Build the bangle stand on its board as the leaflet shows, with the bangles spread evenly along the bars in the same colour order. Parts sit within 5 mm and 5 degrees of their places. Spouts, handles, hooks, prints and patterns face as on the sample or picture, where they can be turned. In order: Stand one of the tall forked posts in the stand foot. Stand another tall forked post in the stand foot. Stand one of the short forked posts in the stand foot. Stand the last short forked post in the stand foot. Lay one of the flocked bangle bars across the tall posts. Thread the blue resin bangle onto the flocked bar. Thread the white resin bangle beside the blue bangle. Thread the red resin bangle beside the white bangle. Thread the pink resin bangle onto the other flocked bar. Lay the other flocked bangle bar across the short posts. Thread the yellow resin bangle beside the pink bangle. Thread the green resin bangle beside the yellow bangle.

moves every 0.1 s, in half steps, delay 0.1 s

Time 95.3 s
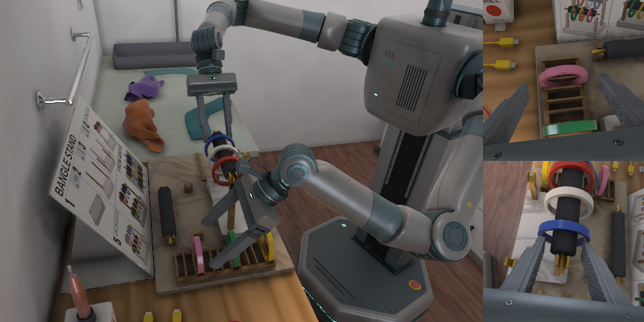C533 R489621455515580441403500476053e497561578 L488648388436577494476488596101e608631384

R455440549
R431448550
R420492532
R420538507500500500506e489528474
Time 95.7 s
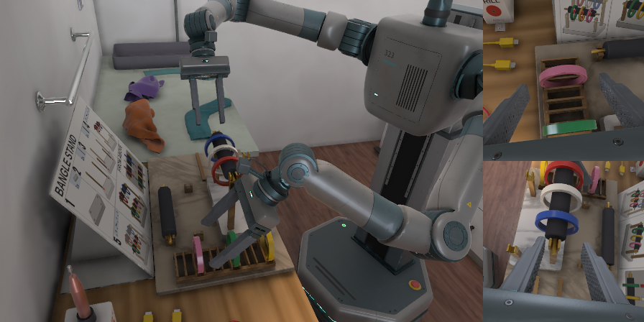C533 R482612463515580441403500476053e498559584 L488648388436577494476488596101e608631384

R427582483e482542451 Le495504507
R432598472501502502504
R435604468
R435604468
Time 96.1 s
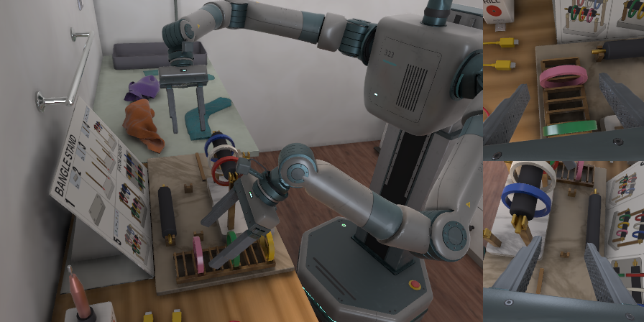C533 R468623462515580441403501475063e496565578 L488648388436577494476488596101e608632384

R433602469501500502500
R433600469
R445590467
R463578467
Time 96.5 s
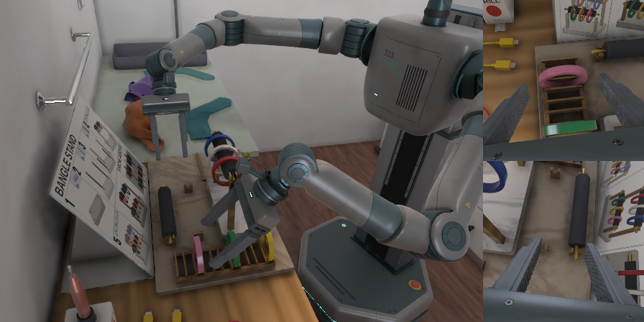C533 R456641457515580442403501475063e494577566 L488648388436577494476488596101e608632384

R485556470 L503498501
R497536477
hold
R504504494
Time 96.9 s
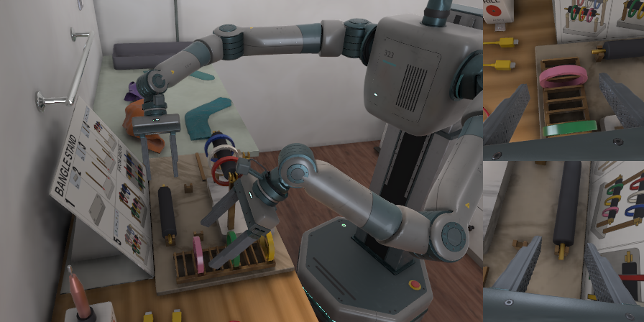C533 R451653452515580442403501475063e494584557 L488648388436577494476488596101e608632384

hold
hold
R503498501
hold
hold
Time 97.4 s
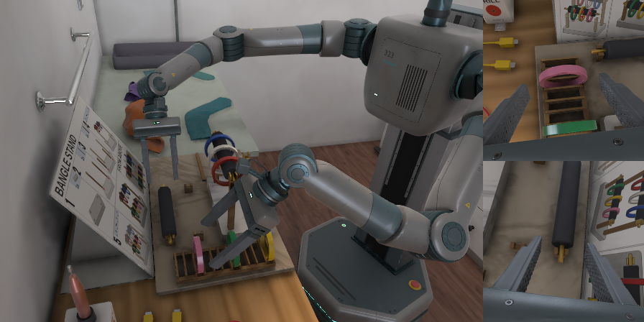C533 R451654451515580442403500476063e494585556 L488648388436577494476488596101e608632384

hold
R502498504
hold
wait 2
L498502501
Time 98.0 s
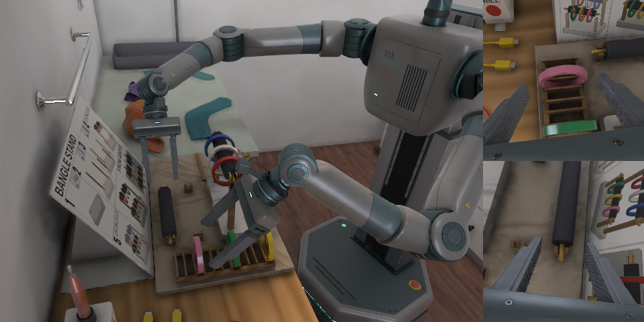C533 R451654451515580442403500476063e494585556 L488648388436577494476488596101e608632384

R504498498500500500493 L493508499503500501492
R505504493 L486520498505500502500
R507514487500500500495 L478528496508500503500
R509526478 L473534496507500501500
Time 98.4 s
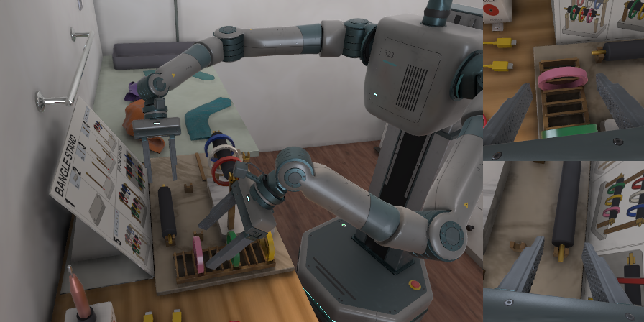C533 R451655451515580442403500476051e494585556 L486650388436577495476486596093e607632385

R512536471 L473532496
R512534471 L479526499503500501500
R509526478 L487518500
R505512488 L493508499
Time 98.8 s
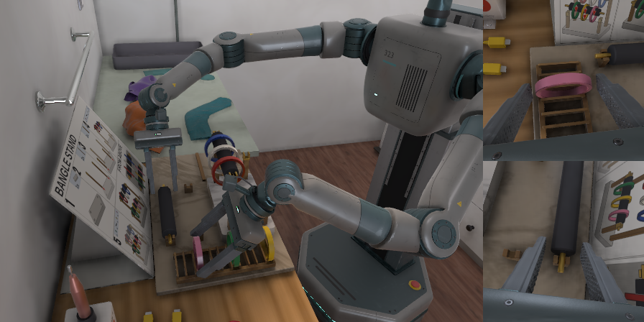C533 R452661446515580442403500476051e495589552 L481656387436577498476483596093e605633388

hold
R503500501
R503498501500500500460 L503498501498500501460
R503498501500500500460 L503498501500500500460
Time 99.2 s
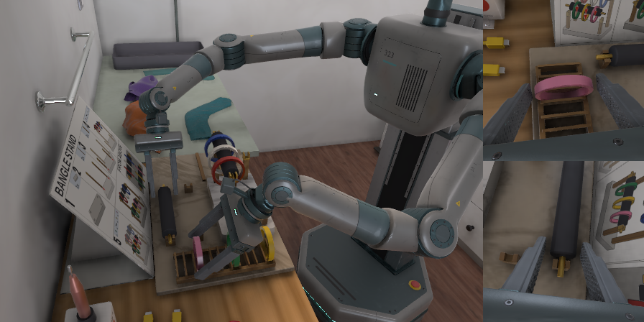C533 R453662445515580442403500476051e495590550 L480657387436577498476482595093e604633388

R503498501500500500461 L503498501500500500460
L503498501500500500490
R503496501 L503496501500500500490
R503486501e500492491 L503486501500500500490
R504472500e499482494 L502474499
